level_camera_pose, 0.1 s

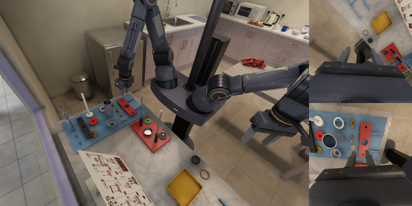R -140 590 685, -10 99 8, 64 0 77, 28. L 392 397 254, 0 100 0, -99 0 12, 63. Base. Camera 762, 7 70 72, 100 -9 0
R465648421490599508564500577028 L598599313500600500401500512063 B500500500

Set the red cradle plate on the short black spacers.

R462660423495600505570500572028
